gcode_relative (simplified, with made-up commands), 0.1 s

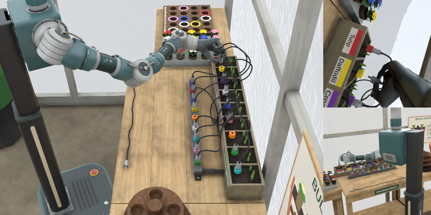R 766 -122 163, 33 -88 -35, 94 33 7, 2, tips 19 34 106, 18 58 107, 7 45 62, -10 43 55, -22 42 50. Base. Camera -40 -1353 1192, 28 69 -67, 92 -40 -3

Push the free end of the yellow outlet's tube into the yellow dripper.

G91 G1 X0.0 Y0.0 Z0.0 A0.0 B0.0 C0.0 S0.0
